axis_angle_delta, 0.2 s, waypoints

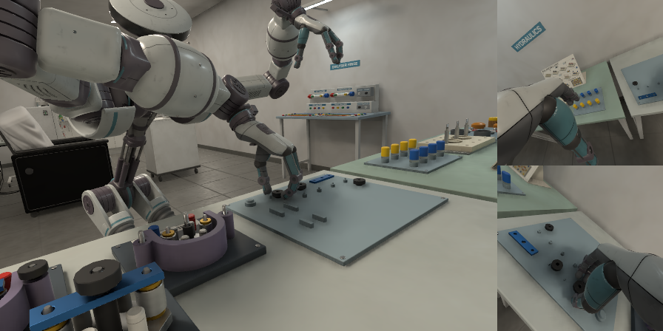R 612 -83 22, 1 0 -100, 100 -8 1, 37, tips 21 29 153, 34 87 155, 9 87 155. L 539 380 347, 0 0 -100, -100 0 0, 119, tips 22 14 152, 30 -130 154, 6 -130 154. Camera 941 -677 241, -55 80 -23, 83 55 -7

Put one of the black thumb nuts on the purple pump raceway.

right position: 0.0 0.0 0.0; gripper: 2.6; thumb: 0.0 0.5 0.0; index: 0.0 -0.5 0.0; middle: 0.0 -0.4 0.0
left position: 0.0 0.0 0.0; rotation: -0.67 0.74 0.00 0.1
